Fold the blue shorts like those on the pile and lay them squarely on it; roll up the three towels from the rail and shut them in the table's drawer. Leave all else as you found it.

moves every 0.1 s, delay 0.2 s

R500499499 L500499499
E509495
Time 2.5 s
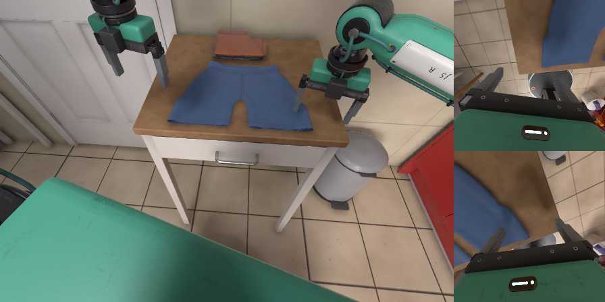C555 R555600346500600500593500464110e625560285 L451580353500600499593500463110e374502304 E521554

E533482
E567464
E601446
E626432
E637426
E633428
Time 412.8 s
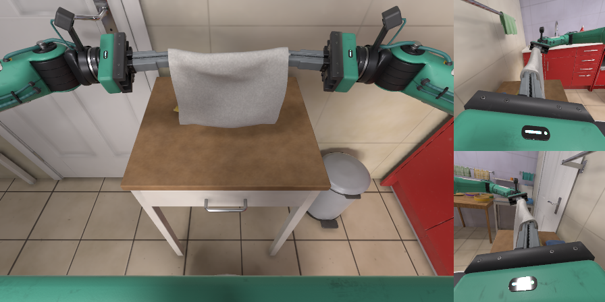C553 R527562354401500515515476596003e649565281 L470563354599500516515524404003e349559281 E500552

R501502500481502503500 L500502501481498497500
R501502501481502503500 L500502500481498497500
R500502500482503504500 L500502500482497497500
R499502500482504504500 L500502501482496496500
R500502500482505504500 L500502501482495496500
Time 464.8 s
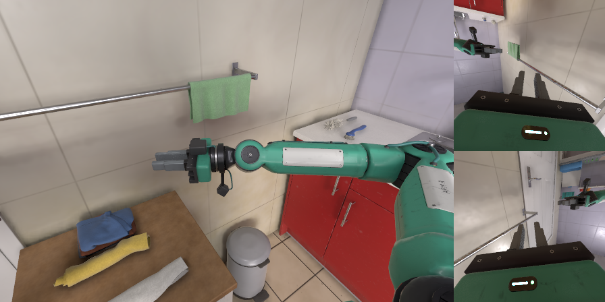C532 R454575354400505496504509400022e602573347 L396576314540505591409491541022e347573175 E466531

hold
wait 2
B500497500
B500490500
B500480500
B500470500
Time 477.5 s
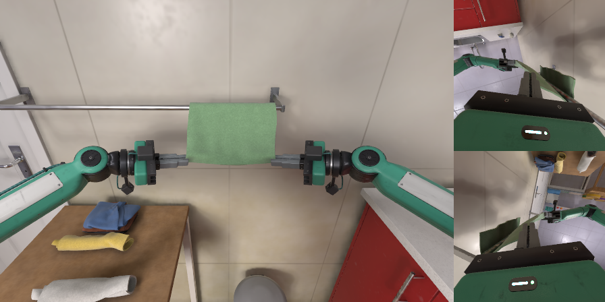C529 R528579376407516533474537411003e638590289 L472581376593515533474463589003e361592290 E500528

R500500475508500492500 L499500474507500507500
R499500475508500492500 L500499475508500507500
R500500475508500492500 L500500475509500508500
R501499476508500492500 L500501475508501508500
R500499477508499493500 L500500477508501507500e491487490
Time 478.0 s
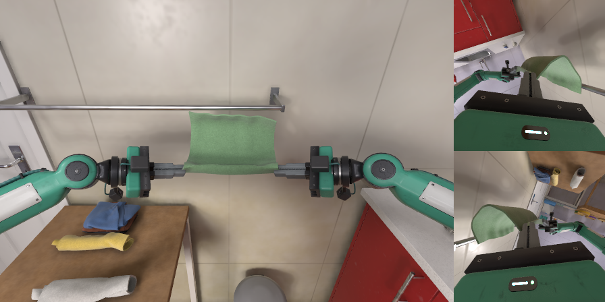C529 R528579364410524536480552417003e645584282 L471581364590523537480448583003e354585283 E500528

R499500480507499494500 L500500481507501506500
R500500486505499495500 L499499486505500505500
R500499491503499497500 L500499491503500503500
Re500496500
L500499498
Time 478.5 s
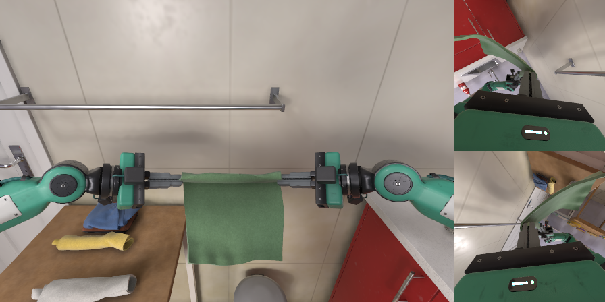C529 R528579354412529538488563424003e649579276 L471581354587529539487436576003e350578278 E500528

hold
hold
hold
hold
hold
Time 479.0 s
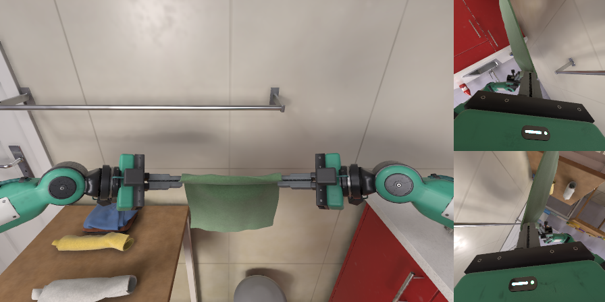C529 R528580354412529538488564424003e649579276 L471581354587529539487436576003e350578278 E500528

hold
hold
hold
hold
hold
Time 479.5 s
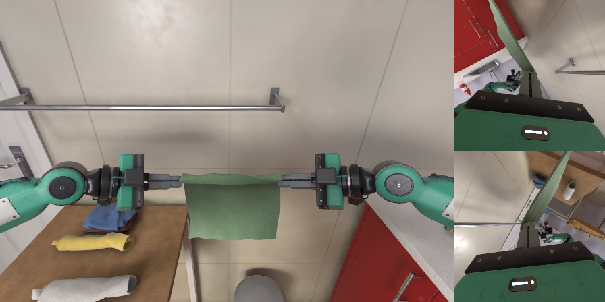C529 R528580354412529538488564424003e649579276 L471581354587529539487436576003e350578277 E500528

hold
hold
hold
hold
hold
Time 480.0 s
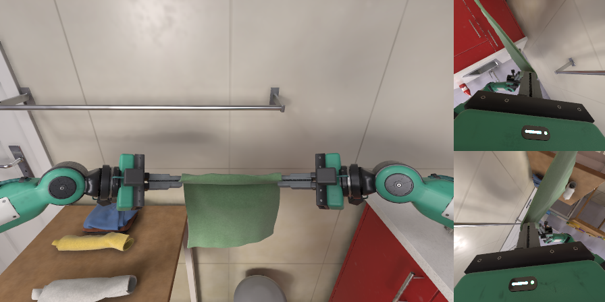C529 R528580354412529538488564424003e649579276 L471581354587529539487436576003e350578277 E500528

hold
hold
hold
hold
hold
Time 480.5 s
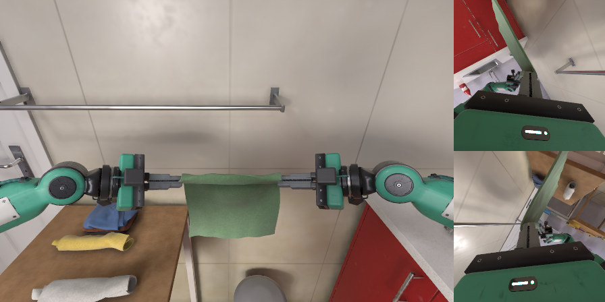C529 R528580354412529538488564424003e649579276 L471581354587529539487436576003e350578277 E500528

hold
hold
hold
hold
hold
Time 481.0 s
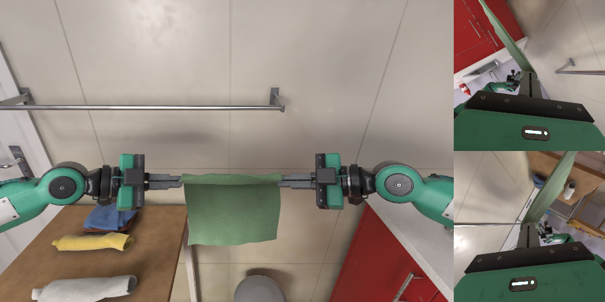C529 R528580354412529538488564424003e649579276 L471581354587529539487436576003e350578277 E500528

hold
hold
hold
hold
B500504500
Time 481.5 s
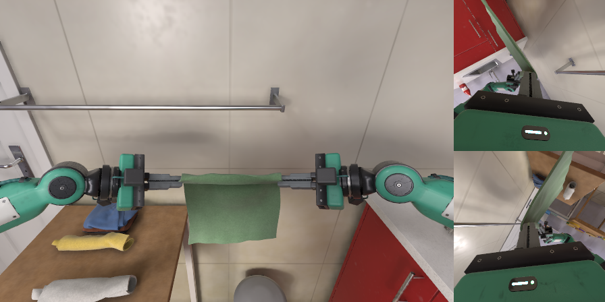C529 R528580354412529538488564424003e649579276 L471581354587529539487436576003e350578277 E500528

B501511500
B503521500
R496499499501500499500 B505531500
B505541500
L497500499 B506549500
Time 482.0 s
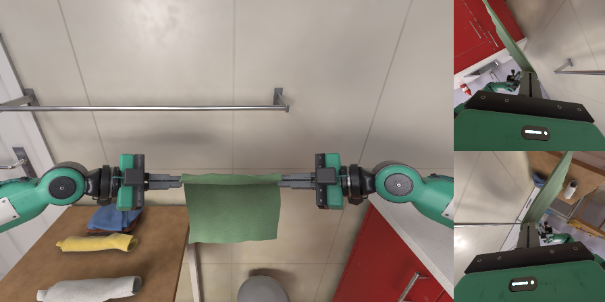C529 R527580354412529538488564424003e648579276 L471581354587529539487436576003e348579278 E500528

B507556500
B508561500
B508566500
B509568500
B509570500
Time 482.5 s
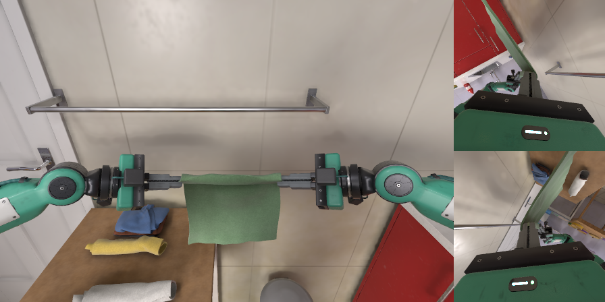C529 R528580354412529538488564424003e648579276 L471581354587529539487436576003e349579278 E500528

B509570500
B509569500
B509566501
B508562500
B507555500
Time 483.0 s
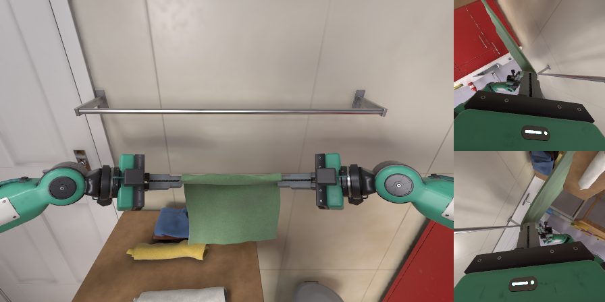C529 R528580354413529539488564424003e653579275 L471581354587529539487436576003e353578277 E500528

L503498498501500501500 B506550500
B505541500
B504532500
L503499499 B503523500
B502513500
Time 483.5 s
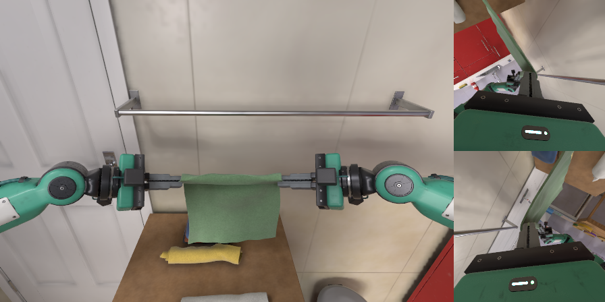C529 R528579354413530539488564424003e650578275 L472581354587529539487436576003e351578278 E500528

hold
hold
hold
hold
hold
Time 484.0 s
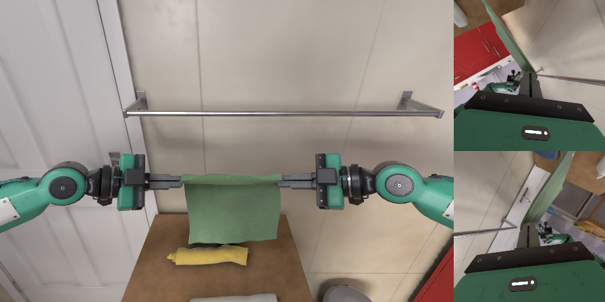C529 R528580354413529539488564424003e649579275 L472581354587529539488436576003e349578278 E500528

hold
hold
hold
hold
hold
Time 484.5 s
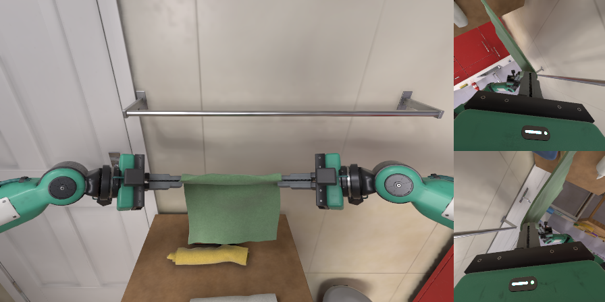C529 R528580354413529539488564424003e649578276 L471581354587529539487436576003e349578278 E500528

hold
hold
hold
hold
hold
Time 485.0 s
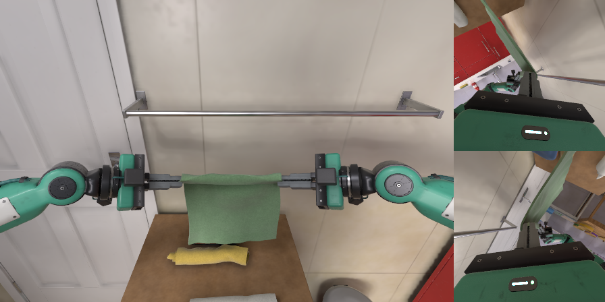C529 R528580354413529539488564424003e649578276 L471581354587529539487436576003e350578278 E500528

hold
hold
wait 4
R500500499505505497500 L500500499505495502500
R500500499510509495500 L500500499510491505500
R500499497512510494500 L500499497512490506500
